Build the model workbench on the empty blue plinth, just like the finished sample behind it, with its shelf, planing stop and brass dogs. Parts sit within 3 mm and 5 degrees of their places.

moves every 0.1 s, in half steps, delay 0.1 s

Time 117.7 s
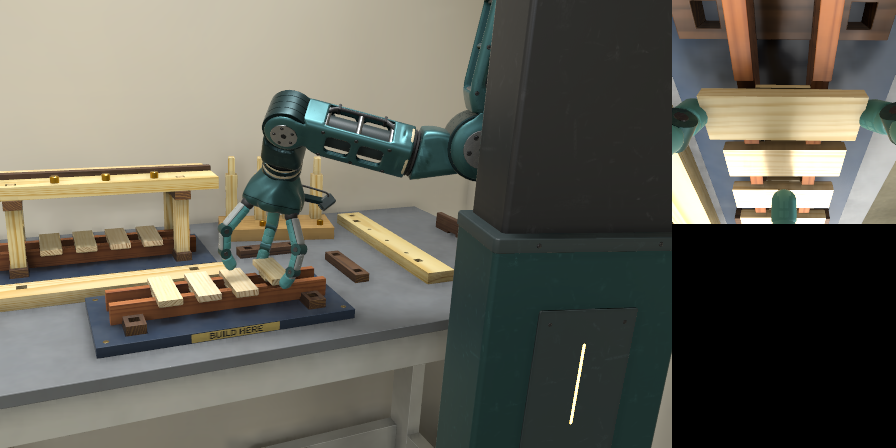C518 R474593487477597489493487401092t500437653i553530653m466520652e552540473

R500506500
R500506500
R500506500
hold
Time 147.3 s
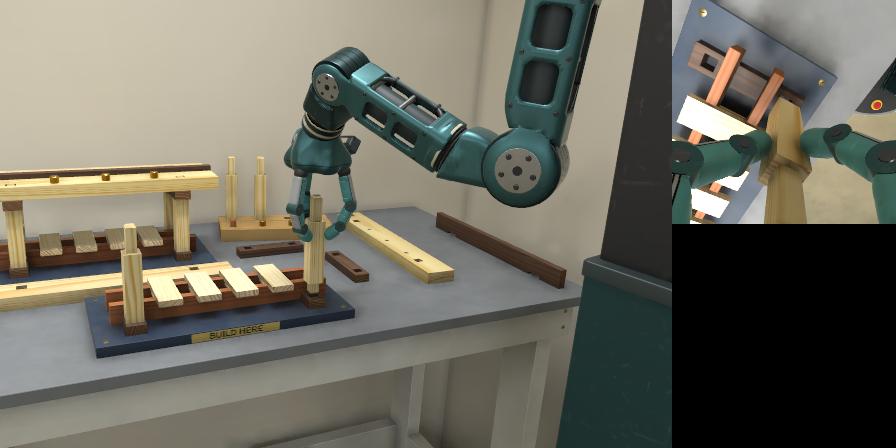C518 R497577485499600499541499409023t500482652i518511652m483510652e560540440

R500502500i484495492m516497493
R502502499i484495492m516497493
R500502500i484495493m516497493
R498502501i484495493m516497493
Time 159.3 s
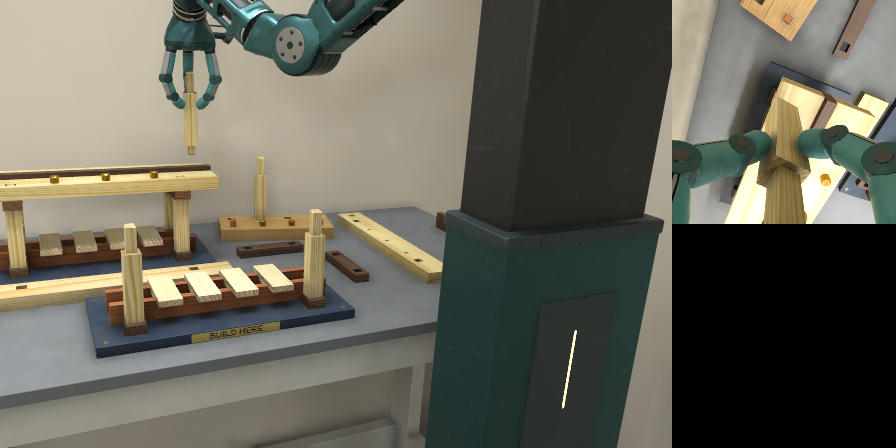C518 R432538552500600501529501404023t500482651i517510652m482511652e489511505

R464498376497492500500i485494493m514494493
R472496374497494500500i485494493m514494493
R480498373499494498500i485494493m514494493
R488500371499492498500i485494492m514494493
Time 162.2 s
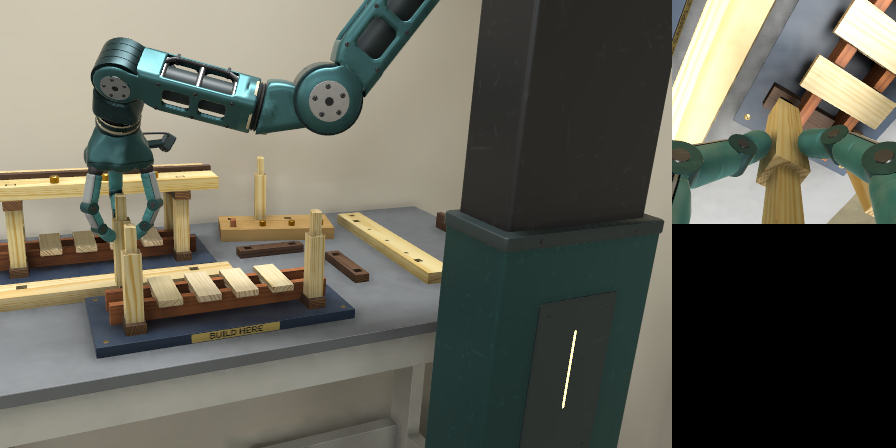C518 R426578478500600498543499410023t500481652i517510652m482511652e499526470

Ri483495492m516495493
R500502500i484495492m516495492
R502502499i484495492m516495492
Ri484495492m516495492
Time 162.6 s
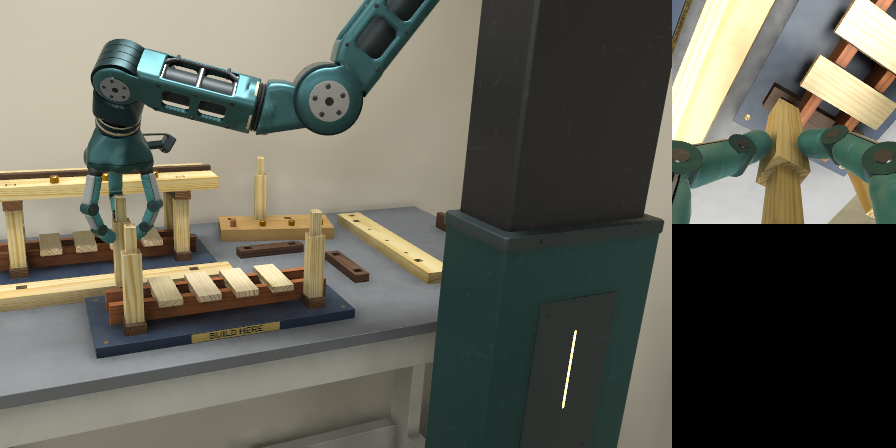C518 R426578478500600498543499410023t500481652i517510652m482511651e499526470

R503502500i484495493m515495493
R501504502i484495493m515495493
R500508500i484495493m515495493
R500512500i484495492m515495493
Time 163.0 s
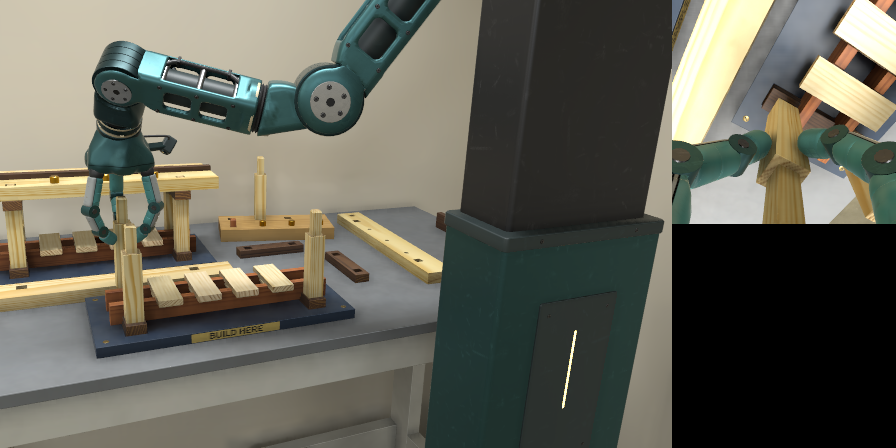C518 R426579478500600499543499410023t500481652i517510652m482511651e499526470

R499512498i483495492m516495493
R500512500i483495492m516495493
R500510500i484496493m515495493
R500508500i484496493m516495493
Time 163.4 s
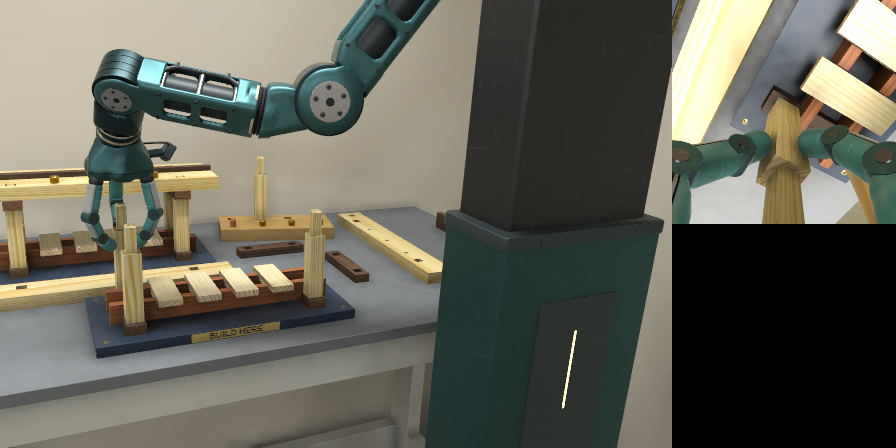C518 R426582478500600499543499410023t500481652i517510652m482511651e499526470

R500506500i484495492m516495493
Ri483495492m516495493
Ri483495492m516495493
Ri484496493m515496493
Ri484496493m515496493
Rt500505498i488497495m512497495
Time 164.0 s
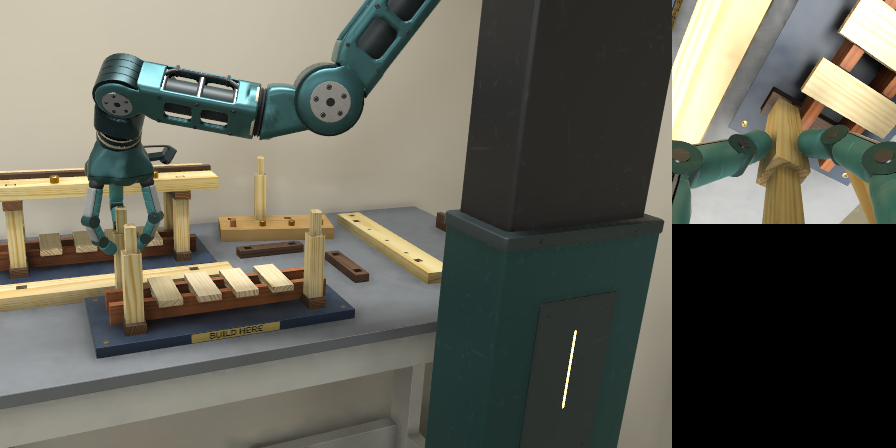C518 R426582478500600499543499410023t500481652i517510652m481511652e499526470

Rt500502500i496499499m504499499
Rt500499500i501500500m499500500
Rt500498500
Rt500498500i501501500m499501500
Rt500497500i502501500m498501500
Rt500497500i503502500m497502500
hold
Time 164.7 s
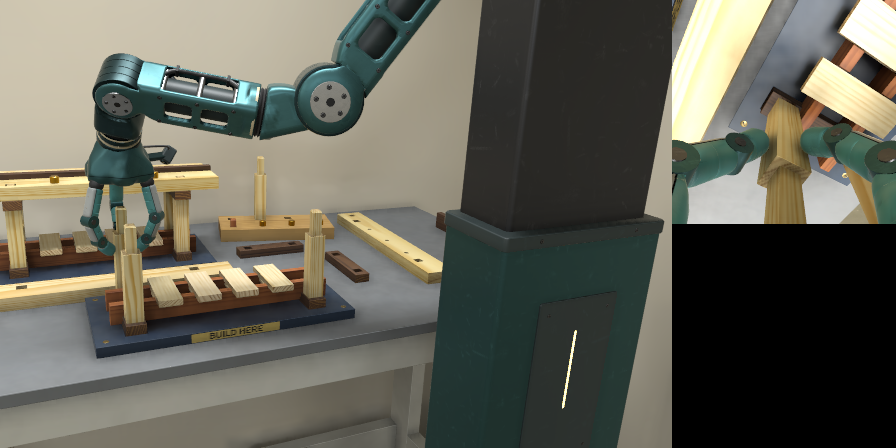C518 R426582478500600498543499410029t500478652i520511653m479512652e499526470

Rt500497500m499501500
Ri501501500m501500500
Rt500498500
hold
Rm500500501
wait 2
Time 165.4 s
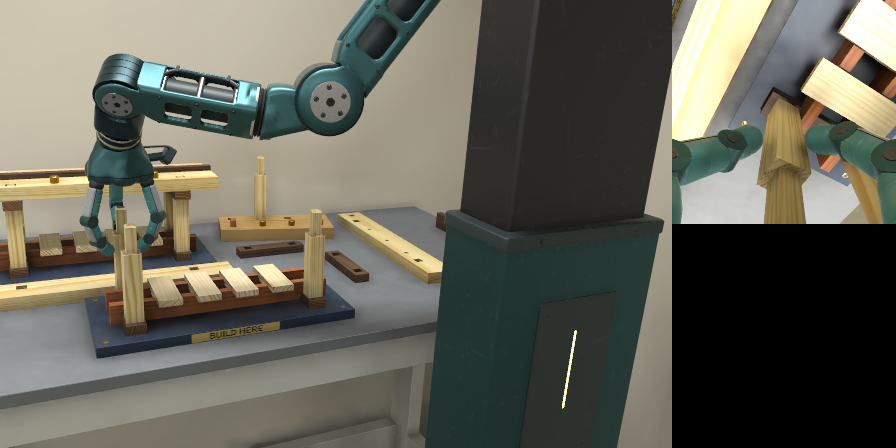C518 R426582478500600499543499410034t500475652i522513653m478513653e499526470

R500480500
R500458500
R500430500
R501412502t500497501i503502500m498501500
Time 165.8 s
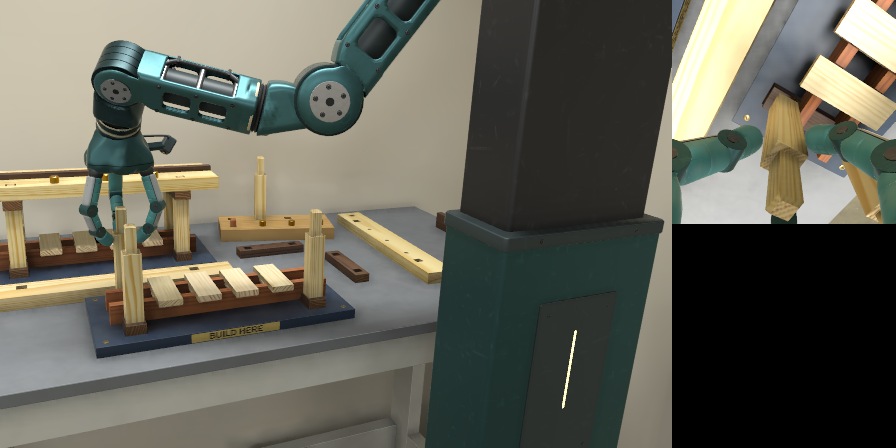C518 R426575478500600499543499410034t500474652i522513653m478513653e499526470

R505416512m497502500
R510436531500502497500t500497500
R522464563500504497500
R530482595500506500500
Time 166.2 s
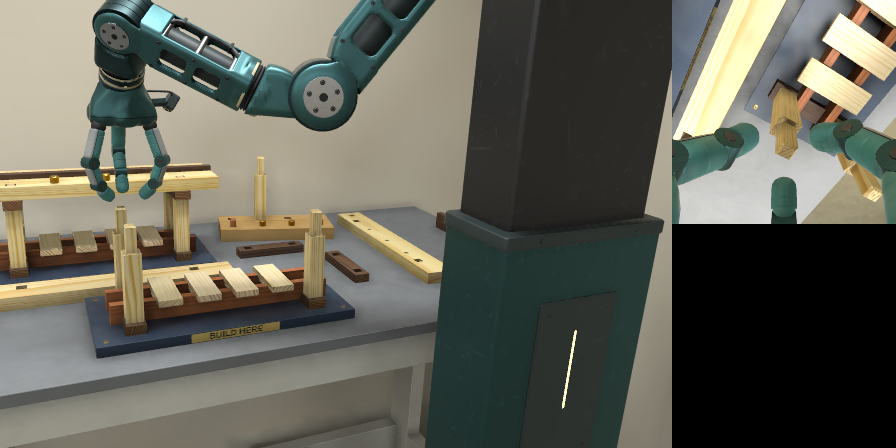C518 R428561484500600499542499409041t500471652i525514653m475515653e497525473

R540494616500506500500
R543496626502508499500
R544498630502508499500
R543496629500508500500
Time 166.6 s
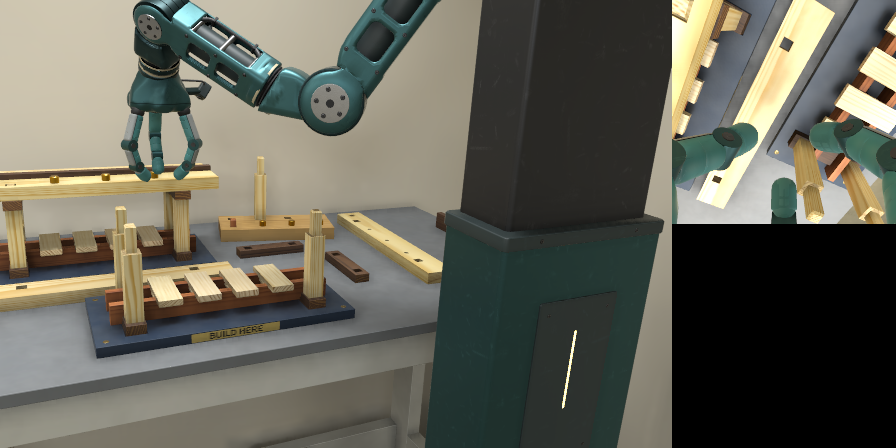C518 R437560510500600499537499407041t500471652i525514653m475515653e503528483

R543496626502506499500
R542496627503506500500
R543496629503508500500
R543494629501508502500
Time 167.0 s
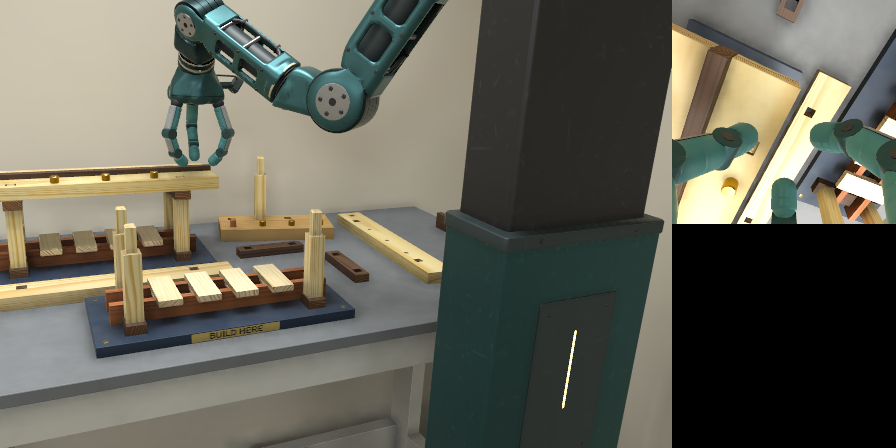C518 R446559536500600499532499405041t500471652i525514653m475515653e506528494

R543496629501508502500
R543496629503508500500
R543496626502506499500
R543494626502506499500
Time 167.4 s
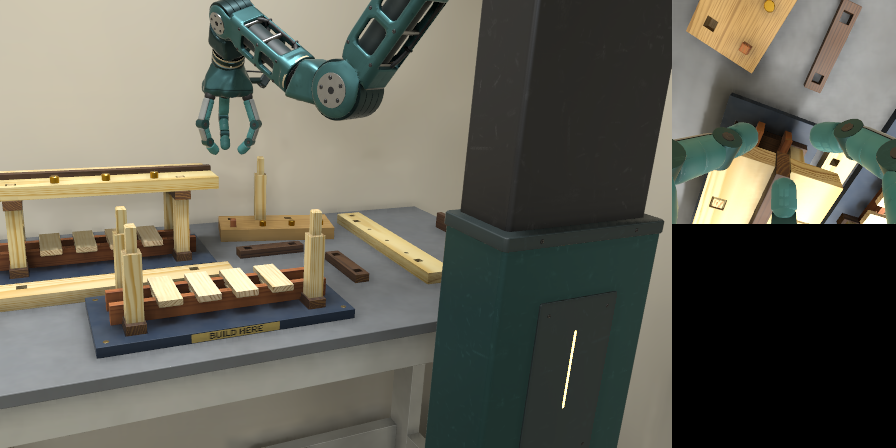C518 R455558563500600499528499404041t500471652i525514653m475515653e507524507

R541494623503508500500
R538496617
R533504595501506502500
R524514569
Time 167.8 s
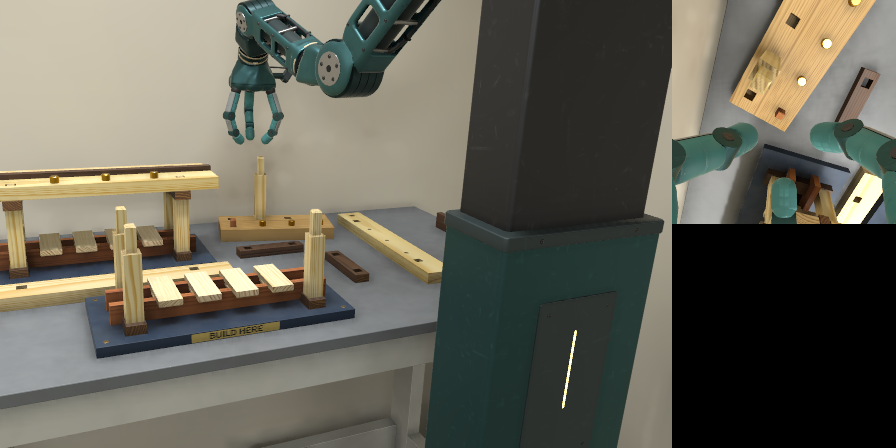C518 R463558586500600499523499403041t500471652i525514653m475515653e508517521

R512526537
R504532515
R500524503
hold
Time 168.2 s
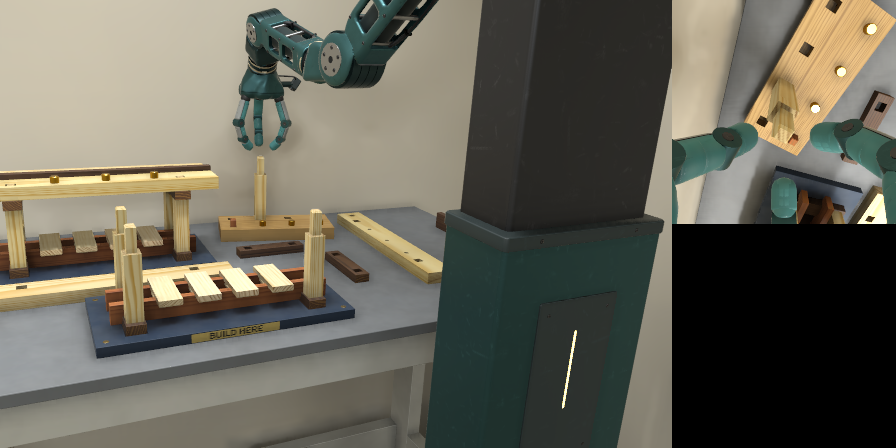C518 R464563592500600499522499403041t500471652i525514653m475515653e509515523

hold
hold
R502514499
R500532497
R500552497502502499500
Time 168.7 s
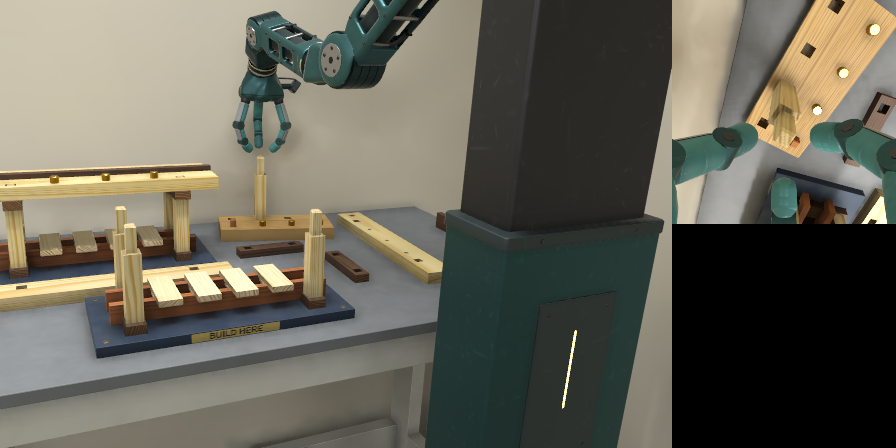C518 R465565592500600500522500403041t500471652i525514653m475515653e509516523

R500562497
R502562499
R502556499
R500544500
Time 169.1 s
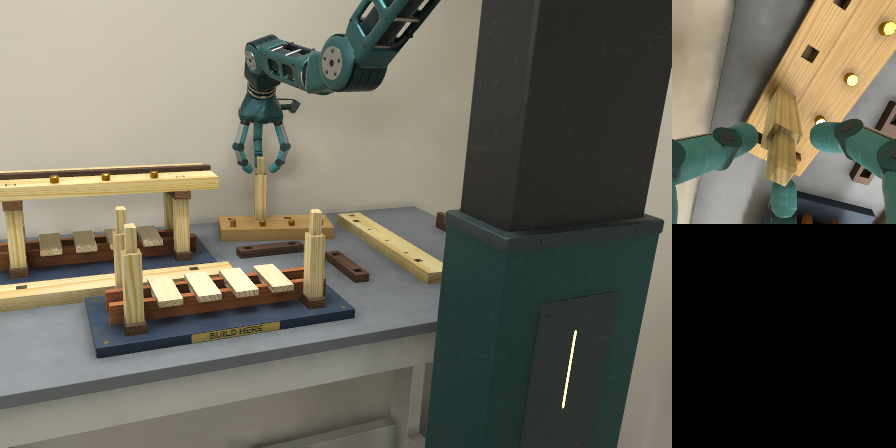C518 R465577591501600500522500402041t500471652i525514653m475515653e509516522

R500532500t500502500i497498500m504498499
R500516500t500505500i495497500m505497499
hold
Rt500504500i495497500m504498500
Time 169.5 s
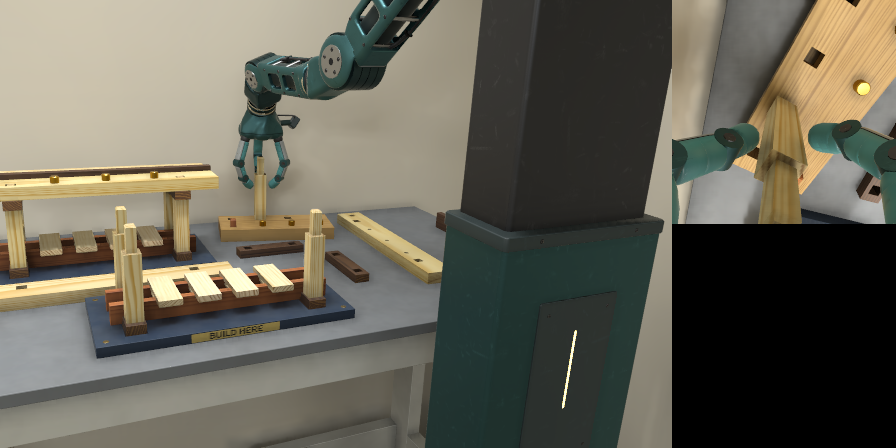C518 R465583591500600500522500402035t500474652i522513653m478513652e509516522

R500500500t500504500i495497500m504498500
Rt500504500i495497500m504498500
Rt500504500i498499500m504498500
Rt500502499i496498498m503498499
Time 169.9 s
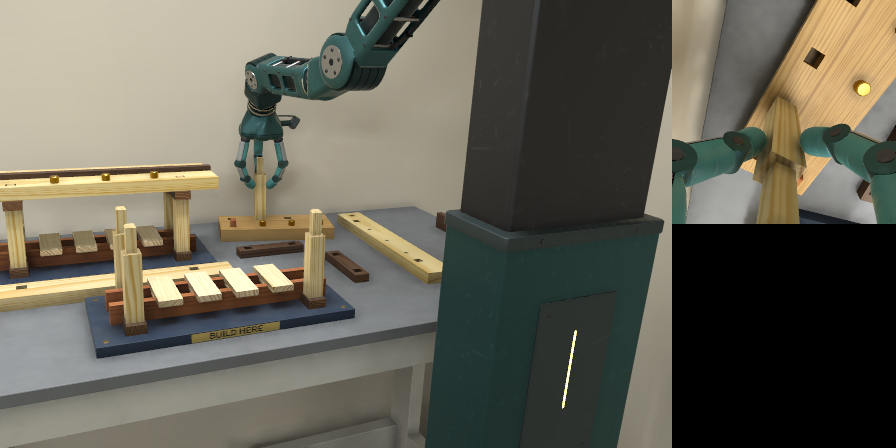C518 R465583591500600501522500402027t500478653i518511653m481511653e509516522

Rt500505497i491495495m508495496
Rt500509495i485492492m513493493
Rt500510495i485492492m514492492
Rt500509496
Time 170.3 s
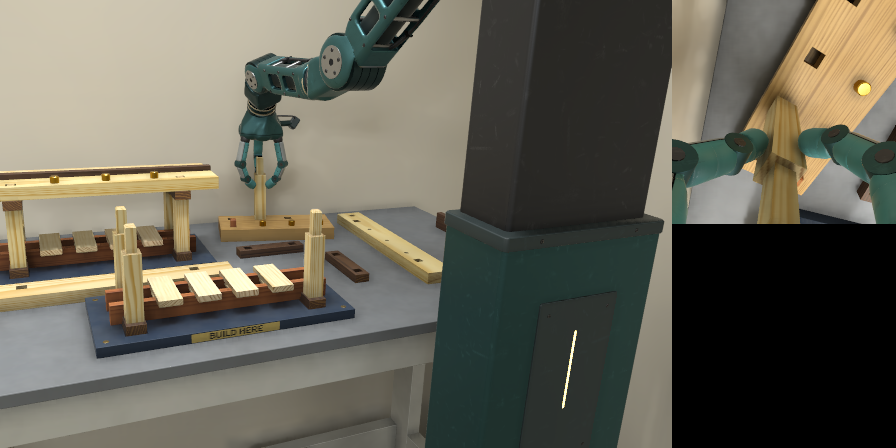C518 R465583591500600500522500402024t500480651i517510652m482510652e509516522

hold
Rt500507498i488493495m511494495
Rt500505498i490494495m509495496
R500496500
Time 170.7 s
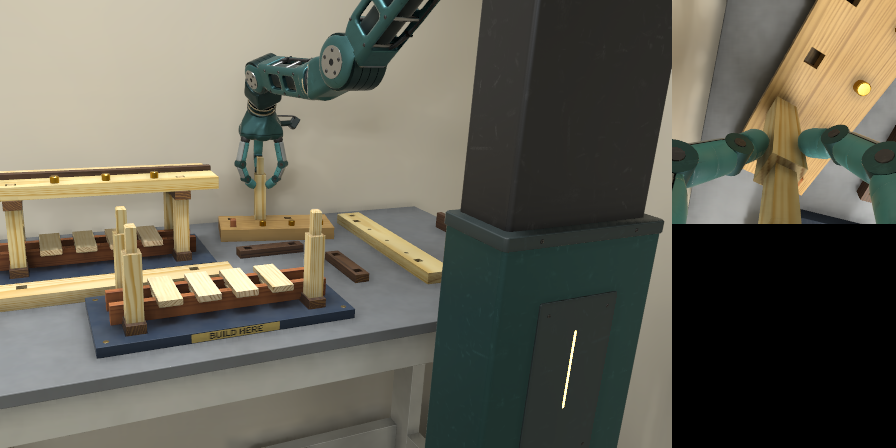C518 R465583591500600500522500402024t500479652i517510652m482511652e509516522

R500482500
R500466497
R502452490
R506450476500498500500
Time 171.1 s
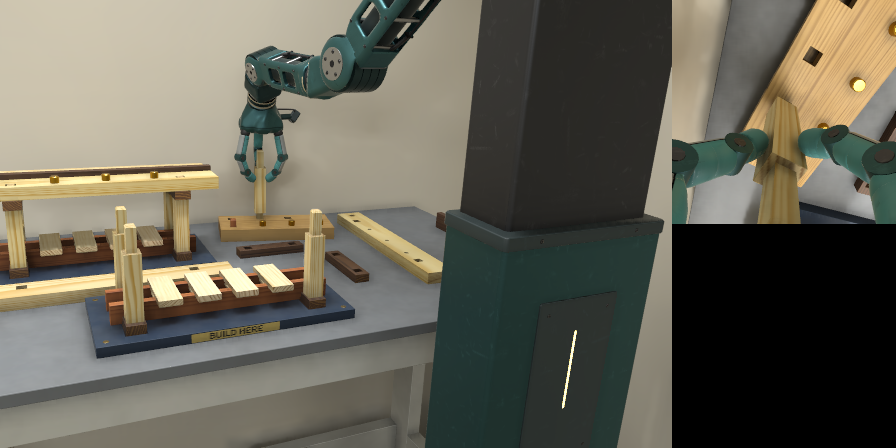C518 R465577590500600501522501402025t500479652i517510652m482511652e510517521

R514462449500496500500
R523480418499494498500t500507497i488493494m512494494
R529494395497492500500t500508497i487493494m513493494
R533498384497492500500t500509497i486492493m514492493
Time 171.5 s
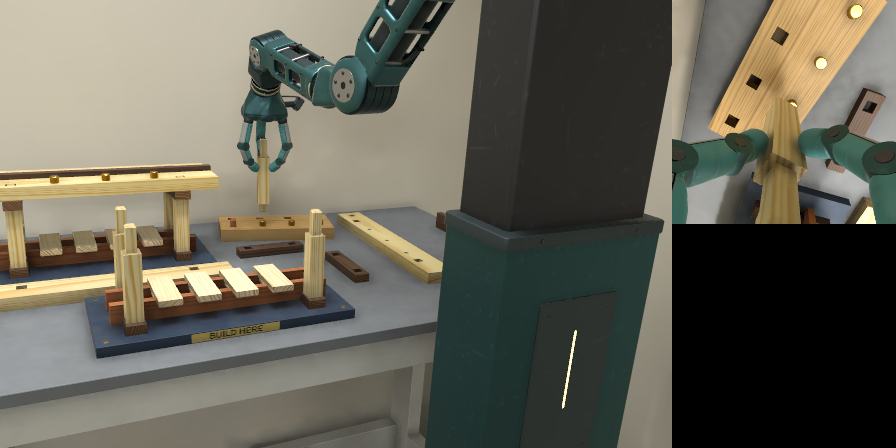C518 R469571576500600501525501403024t500479651i517510652m482511652e516527510

R533498378497492500500
R533498378499490498500
R533500378499490498500
R532500376497490500500
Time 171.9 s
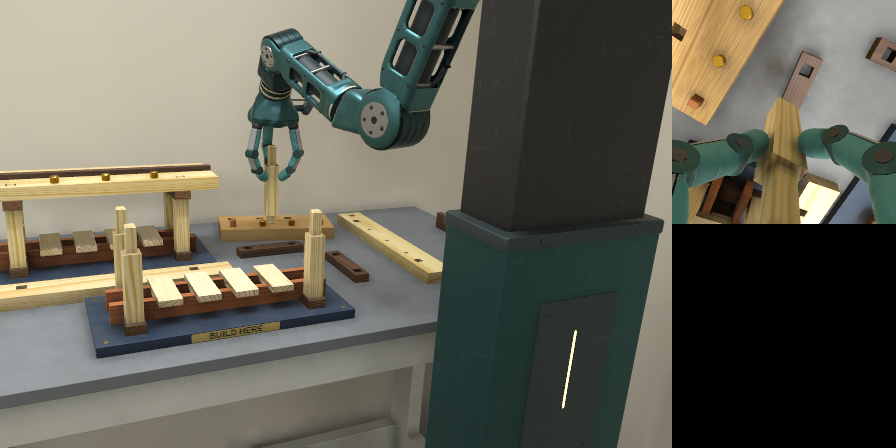C518 R476571550500600501532501405024t500480652i517510652m482511652e528537492

R532498379497492500500
R533498378497492500500
R533500378499492498500
R531500382499490498500
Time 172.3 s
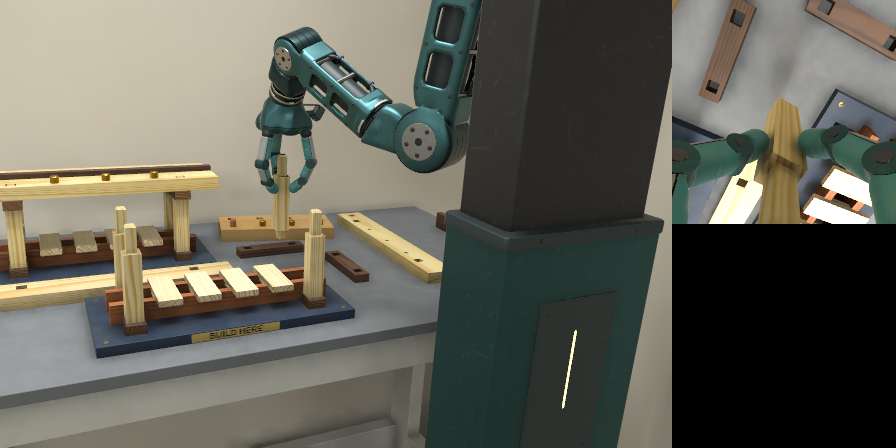C518 R482570525500600501538501407024t500480652i517510652m482511652e541540478

R527500396497492500500
R524502414497494500500
R515514443497496500500
R507526468
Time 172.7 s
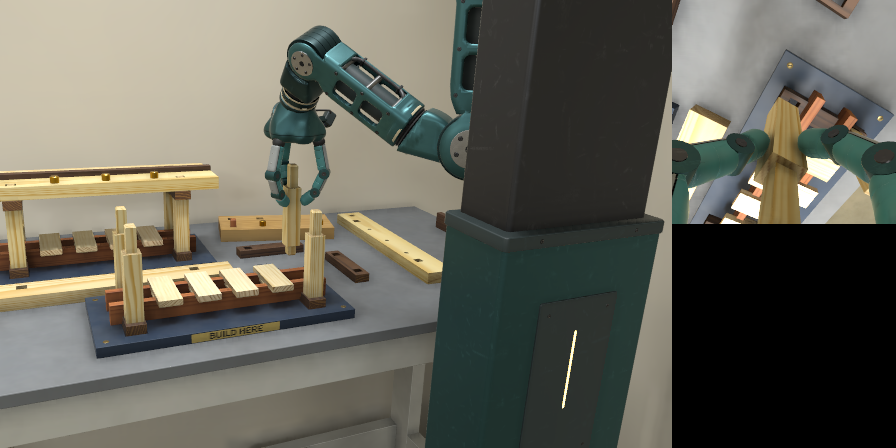C518 R487571507500600501542501409024t500480652i517510652m482511652e553540474

R502530487t500506497i488494494m512494494
R500526497t500505498i490496496m510495496
R500516500i490496496m510495496
Ri490496496m510495496
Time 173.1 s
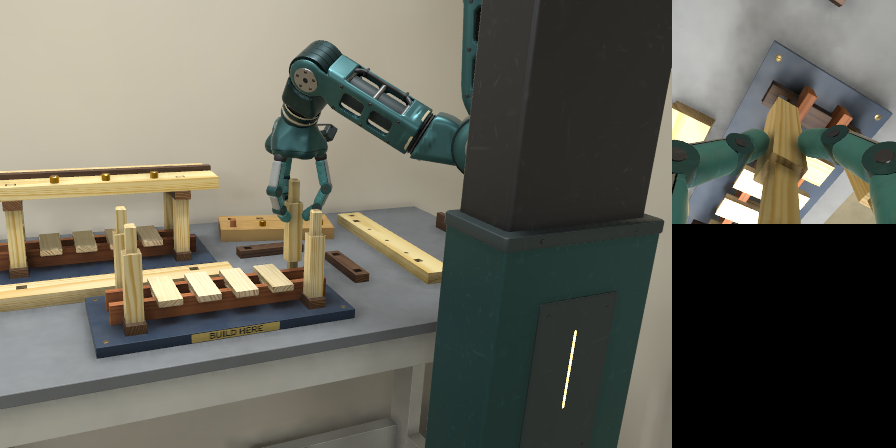C518 R488576505500600500542500409024t500480652i517510652m482511652e555540473

R500500500i489496495m511495495
Ri489496495m511495495
Ri489496495m511495495
R500504500i489496495m511495495
R500508500501498502500i489496496m511495495
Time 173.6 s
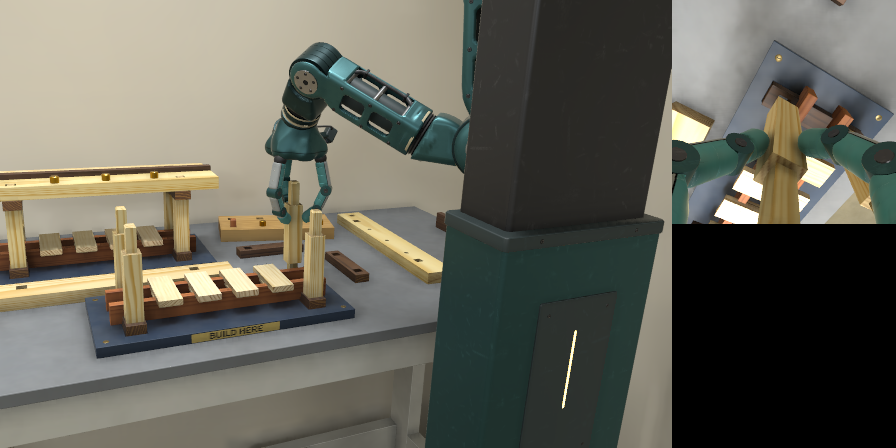C518 R487576506500600499542500409024t500480652i517510652m482511652e555540473

R500508500i489496496m511495495
Ri489496496m511495495
R498502501i489496495m511495495
Ri489496495m511495495
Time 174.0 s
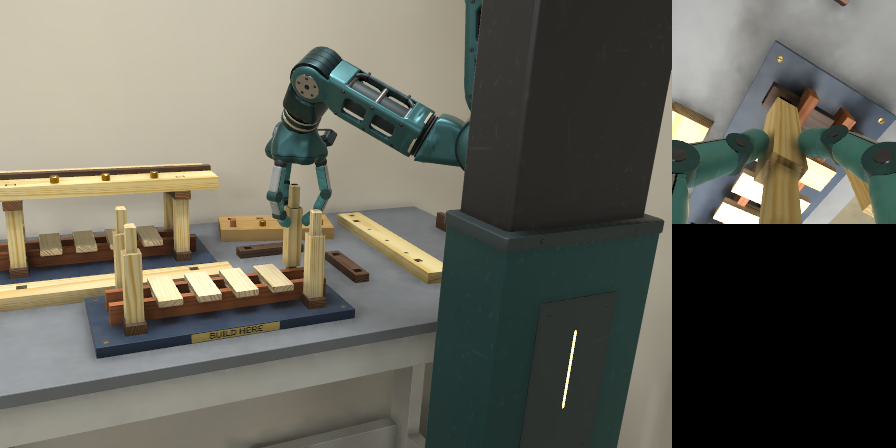C518 R487578506499600500543500410024t500480652i517510653m482511652e556540473

Ri489496495m511495495
R500500497i489496495m511495495
R502502499i489496495m511496495
R503502500i489497495m511496495
R501506502i489497495m511496495
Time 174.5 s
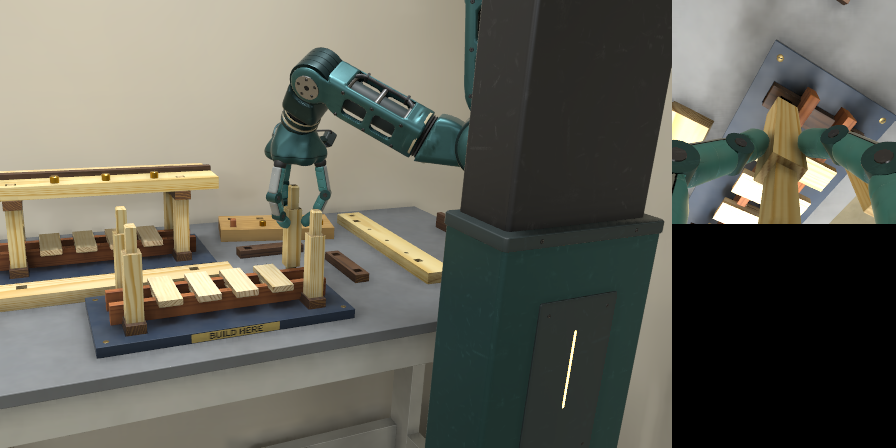C518 R487578505499600500543500410024t500480652i517510653m482511652e557539473

R500510500i489497495m511496495
R500512500i489497495m511496495
R500510500i489497495m511496495
R500510500i489497495m511496495
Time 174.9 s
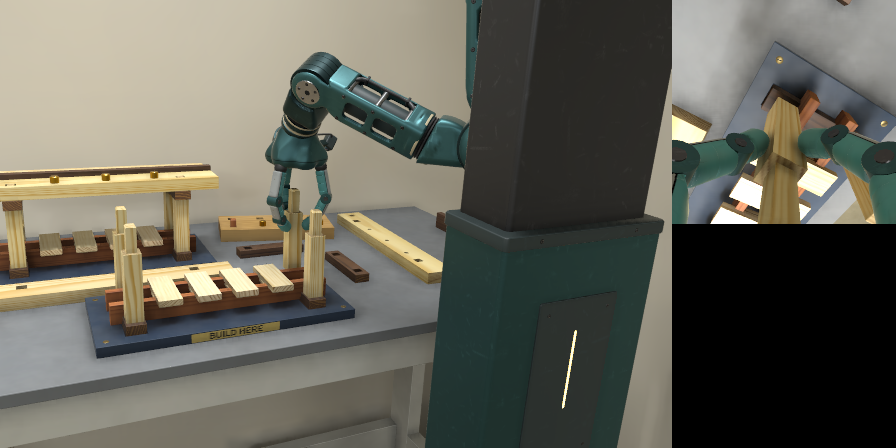C518 R488580506499600500543500410024t500480652i517510652m482511652e557539472

R500510500i489497496m511496495
R500510500i489497496m511496495
R500508500i489497496m511496495
Rt500505498i489497495m511496495
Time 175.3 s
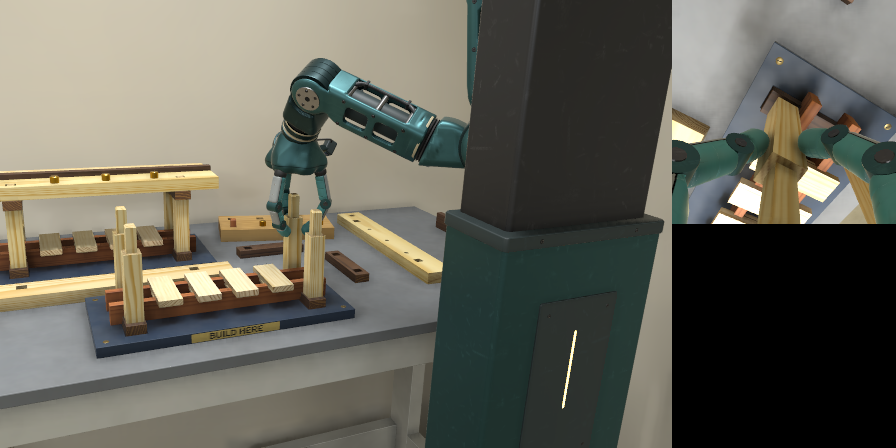C518 R488582506499600500543500410024t500480652i517510652m482511652e558539472

Ri489497495m511496495
R500500500i489497495m511496495
Ri489497496m511496495
Rt500504499i492498497m509497497
Rt500501499i497499499m503499499
Rt500499500i501500500m499500500
Rt500499500m499501500
Rt500498500i502501500m499501500
Rt500497500i502501500m498501500
Ri502501500
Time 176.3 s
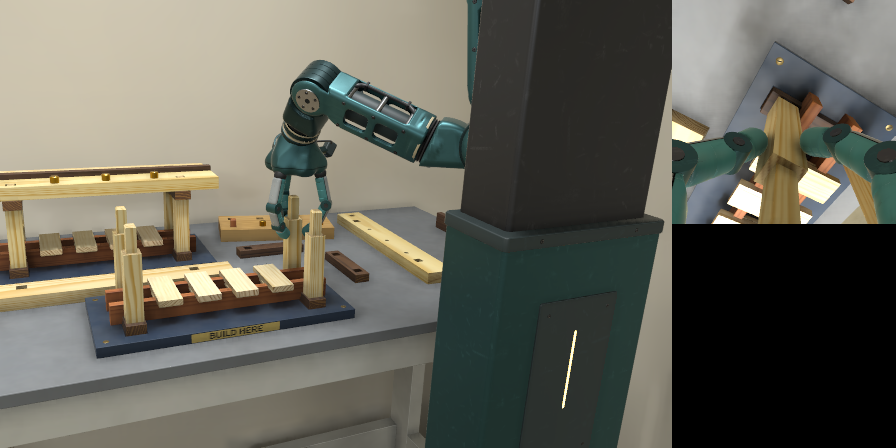C518 R487582506499600500543500410029t500478652i519511653m479512652e558539472

hold
Rt500499500i502501500
Rt500499500i502501500
hold
Rt500499500m499500500
hold
R500498500
R500482500
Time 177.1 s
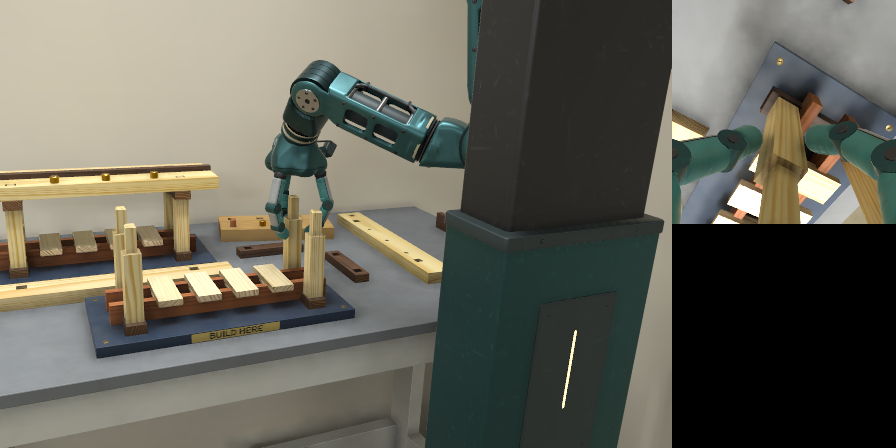C518 R487582506499600500543500410035t500474652i522513653m478513652e558539472

R500460500
R498434501
R498420501
R498424504499502498500
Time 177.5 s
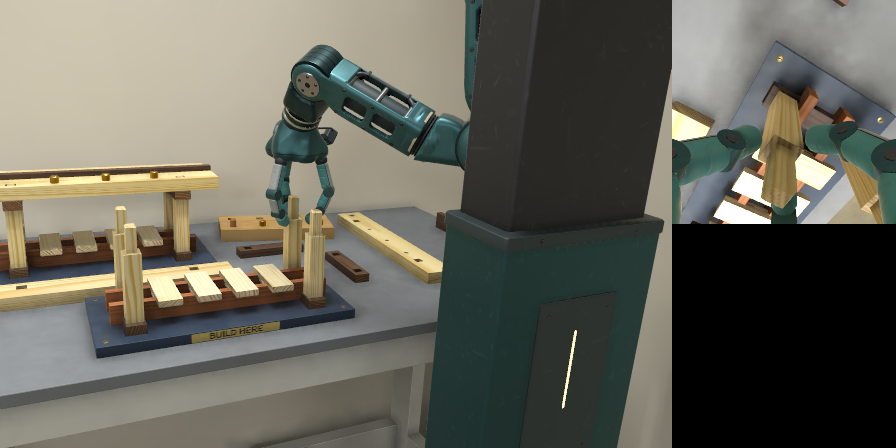C518 R487572506499600500543501410035t500474652i522513653m478513652e554540473

R498444510499506498500t500497500i503502500m497502500
R492480528499518498500t500491500i508504500m492504500
R485512547500530500500t500491500i508505500m492505500
R478542571502542499500
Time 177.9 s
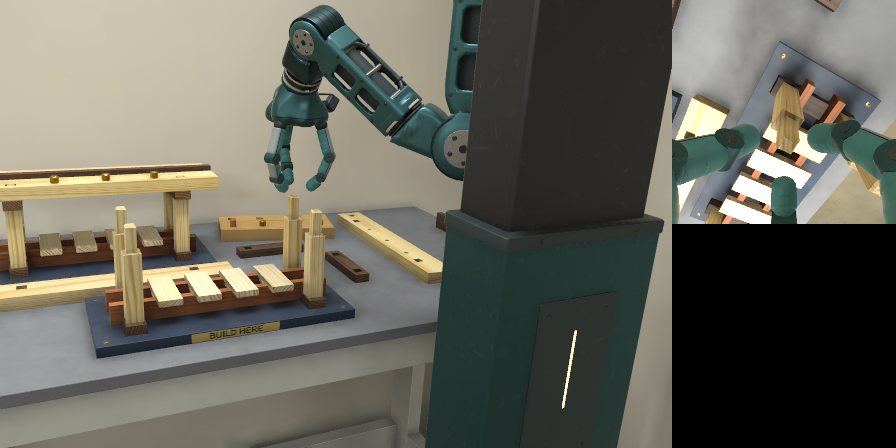C518 R486564509499600499535500406045t500469652i526515653m473515652e546540476

R473560588502552499500
R470570598500560500500
R469572602500562500500
R468574605502564499500
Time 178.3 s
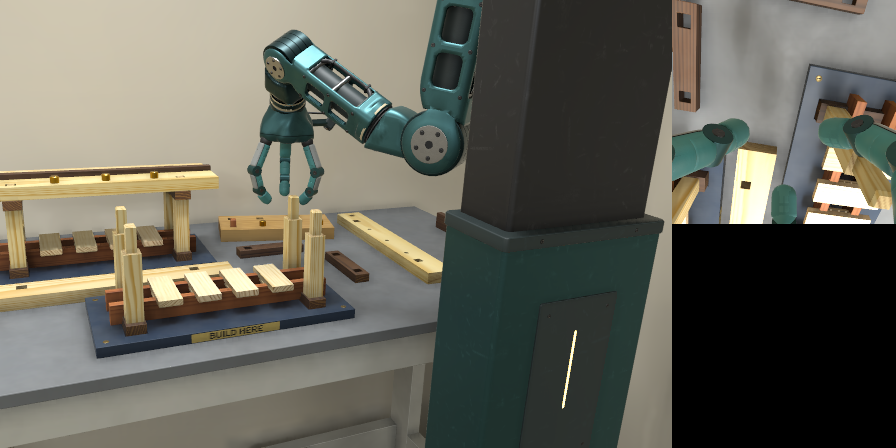C518 R481576528499600499497499400054t500465652i531518653m469518653e534539482

R470572601503562500500
R472566594503558500500
R476558583503552500500
R482542562503538500500
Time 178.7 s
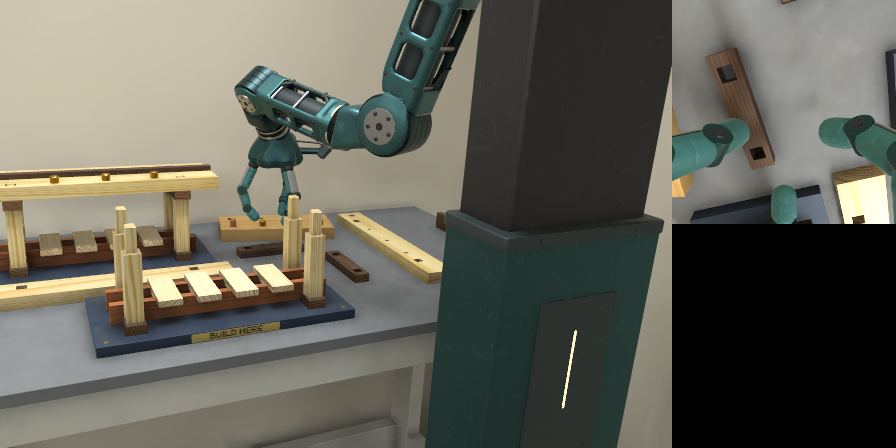C518 R475590548500600499456499410054t500465652i531518653m469518653e519533496

R488528539503524500500
R494514518503512500500
hold
R502500499500500500500
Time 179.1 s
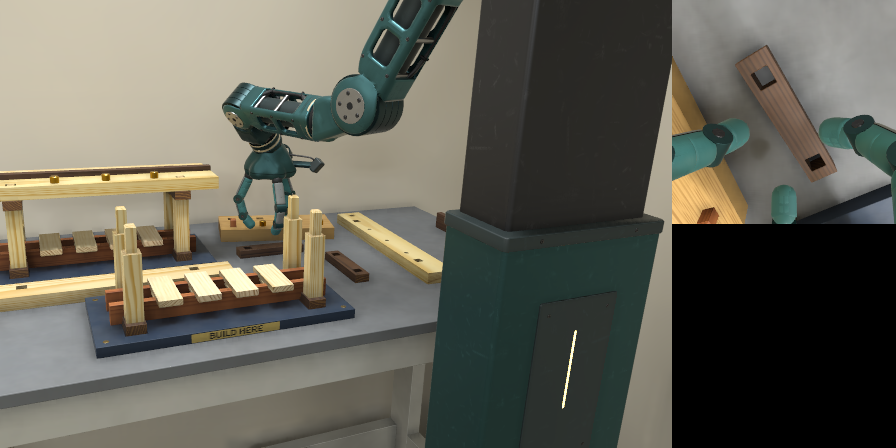C518 R473596555500600500442500418054t500465652i531518653m469518653e514530500

hold
R500502500
R500514500
R499526498
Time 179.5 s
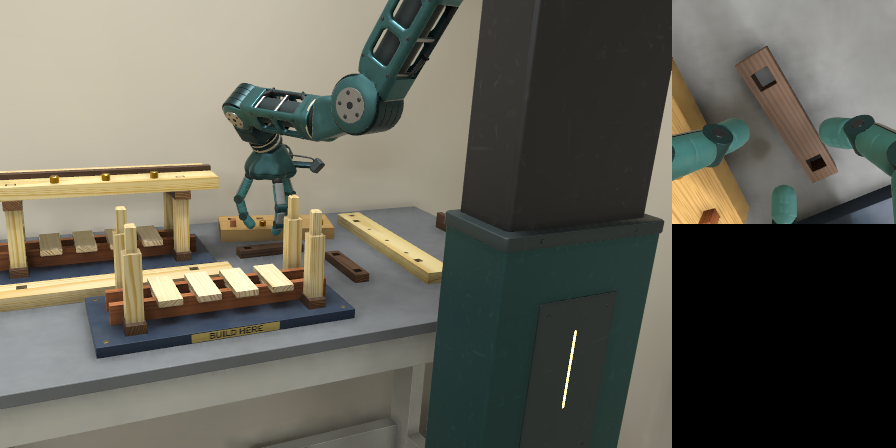C518 R473596555500600500442500418054t500465652i531518653m469518653e514530500

R499538498
R500542500
R502538499
R502528499t500502501i497498500m503499500
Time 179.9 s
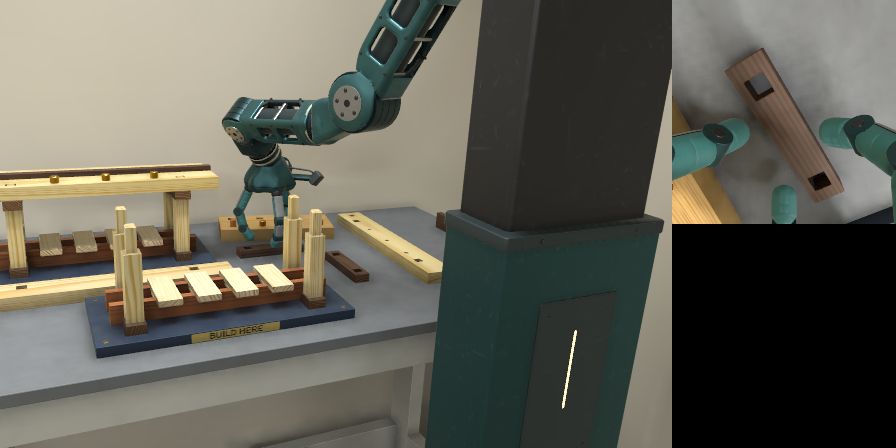C518 R473604555500600500443500418054t500465652i531518653m469518653e513529501

R500516500t500507501i492496500m507496500
Rt500511500i489494500m510494500
Rt500513500i489494500m511494500
Rt500513500i492495500m511494500
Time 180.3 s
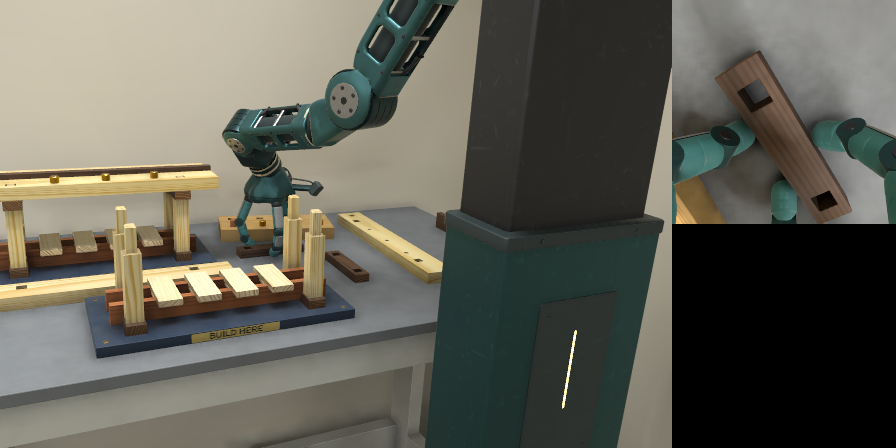C518 R473607555500600500443500418039t500473653i524514653m476514653e512529502

R502500499t500502499i495497498m502499499
Rt500502497i489494494m504498496
Rt500504496i483490492m507497495
Rt500506497i483490492m508496496
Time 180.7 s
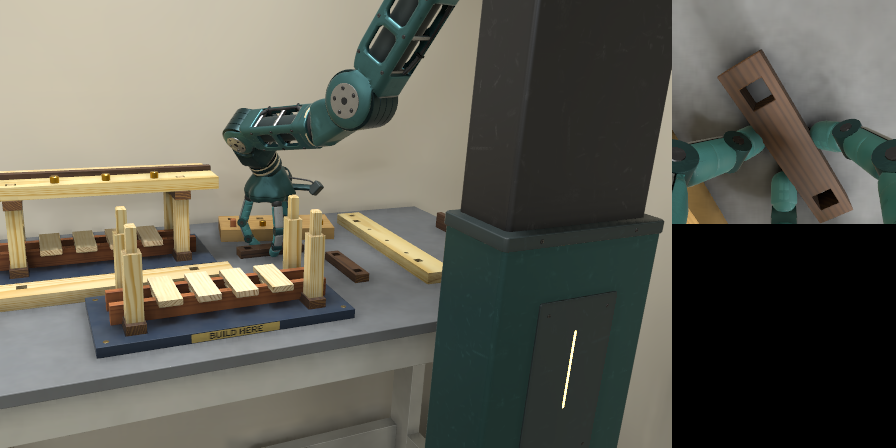C518 R473607555500600500443500418033t500477652i525514654m480512652e512529502

Ri486492494m508497497
Rm508497497
Rm507498498
Rm507498498
R500496500m507499497
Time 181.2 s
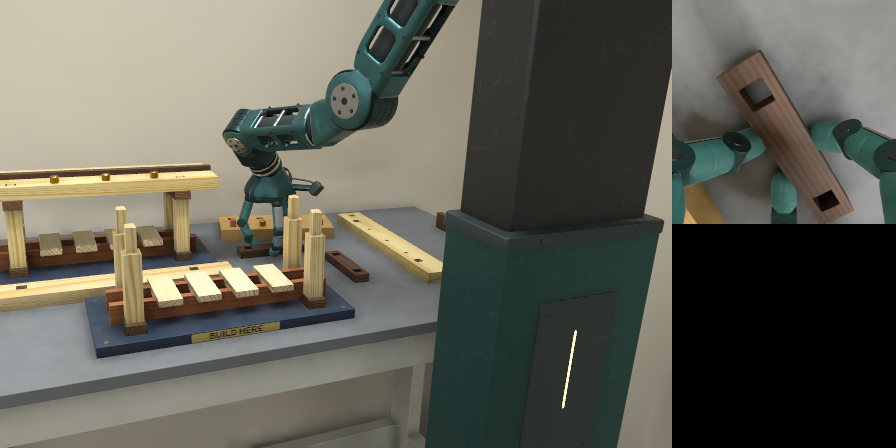C518 R473607555500600500443500418032t500478651i525514653m481511651e512529502

R500482500i485491493m508499497
R500462500m508499497
R500434500m507500498
R500408500m507500498
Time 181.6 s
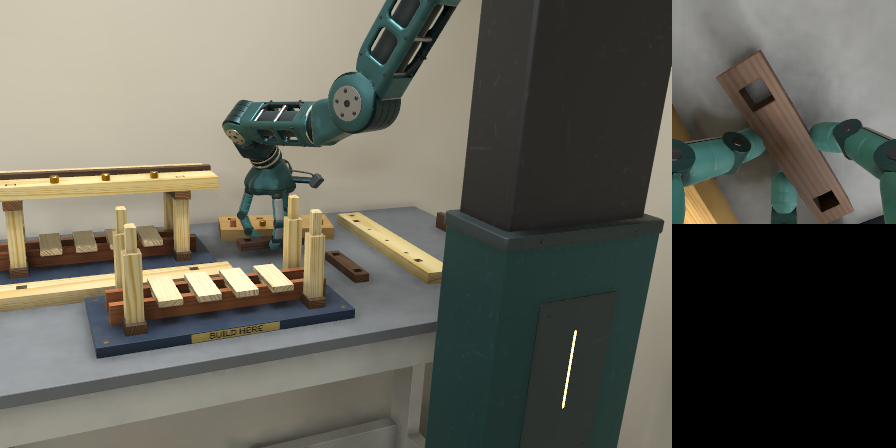C518 R473599555500600500443500418032t500478651i525514653m481511651e514530500

R498388501t501504498m507500498
R500380500m508500498
R499378496500496500500t501504498m507501498
R494382487499492498500m507501498
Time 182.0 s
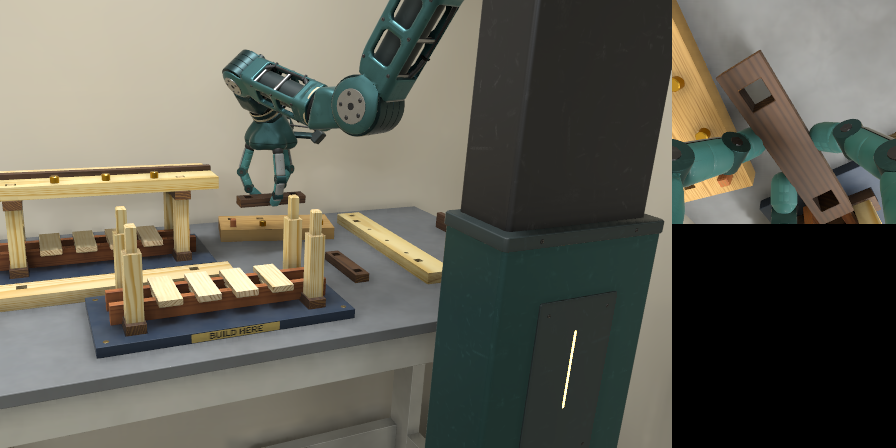C518 R473575555499600501443500418032t500478651i525514653m481511651e514530500

R482398463499482498500t501504499m507501498
R466418437500468497500t501504499i485491493m507501498
R454448411500456497500t501504499i485491493m507501498
R447470393500448497500t501504498i485491493m507502498
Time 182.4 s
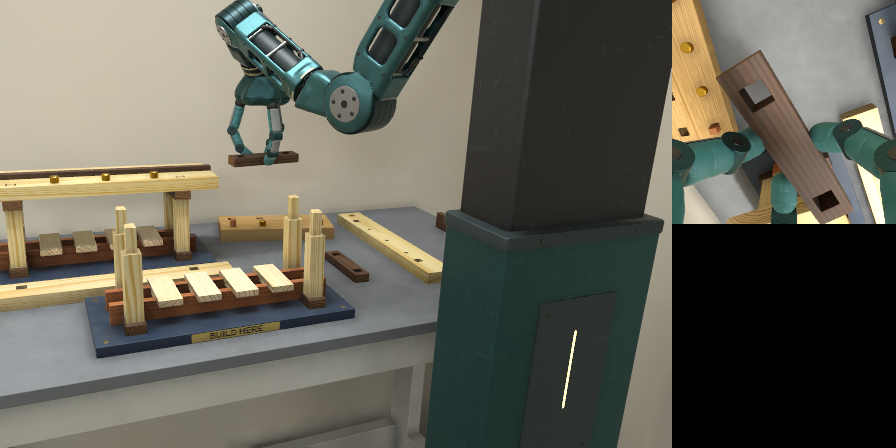C518 R467558543500600501461501408032t500477651i525514653m480511651e511530496

R446488386499444496500t501504498i485491493m507502498
R444498387499442496500t501504498i485491493m507502498
R444502387497442497500t501504499i485491493m507502498
R443502389499442498500t501504499i485491493m507502498
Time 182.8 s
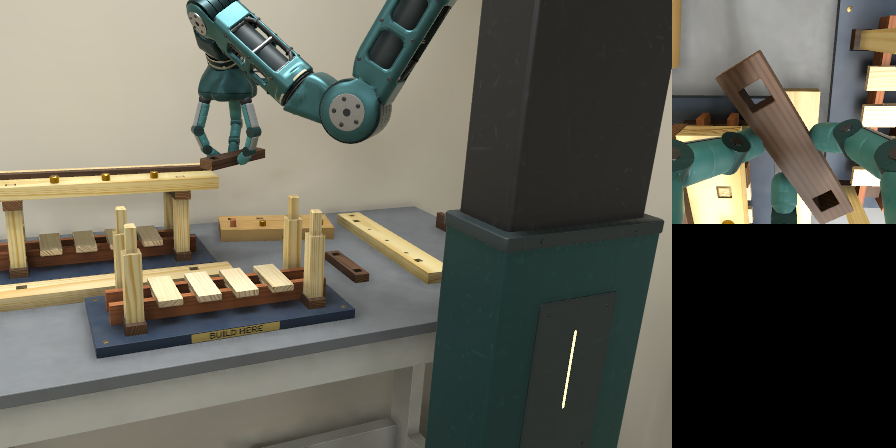C518 R455557519503600502502502400032t500478651i525514653m480511651e510531485

R444502387499442498500t501504499i485491493m507502498
R443502386497442497500i485490493m507502498
R443500386497444497500t501504498m507502498
R443500386496444498500t501504498m507502498
